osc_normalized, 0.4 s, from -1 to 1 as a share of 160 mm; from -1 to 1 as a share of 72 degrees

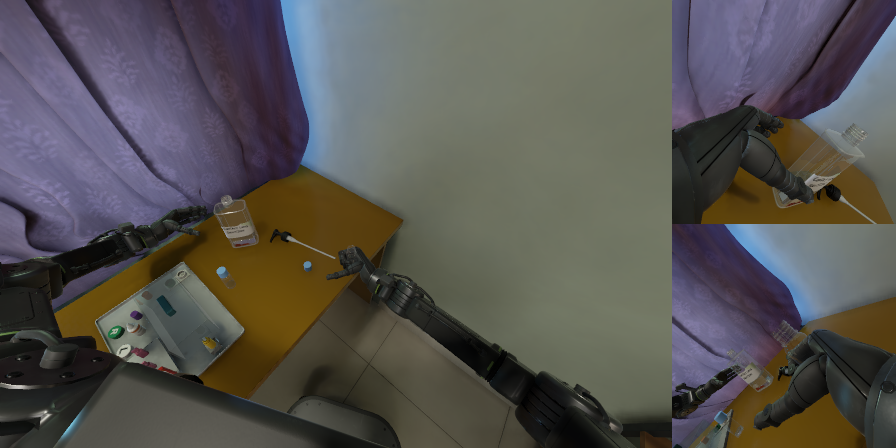R 457 118 870, -20 98 -7, 98 20 5, 29, tips 13 -12 102, 14 28 52, 4 31 57, -8 27 50, -20 33 46. L 486 526 875, 41 -88 -25, -90 -43 0, 81, tips 13 10 103, 17 -89 104, 3 -90 105, -11 -90 102, -24 -88 86. Base. Head 14 49. Camera 129 22 1397, 64 16 -75, 25 -97 0

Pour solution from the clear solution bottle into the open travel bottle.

[0.000, 0.000, 0.000, 0.000, 0.000, 0.000, 0.18, 0.000, 0.000, 0.000, 0.000, 0.000, 0.000, 0.000, 0.000, 0.000, 0.000, 0.000, 0.000, 0.000, 0.000, 0.000, 0.000, 0.000, 0.000, 0.000, 0.000, 0.000, -1.00, 0.000, 0.000, 0.000, 0.000, 0.000, 0.000, 0.000, 0.000, 0.000, 0.000, 0.000, 0.000, 0.000, 0.000, 0.000, 0.000, 0.000, 0.000, 0.000, 0.000]
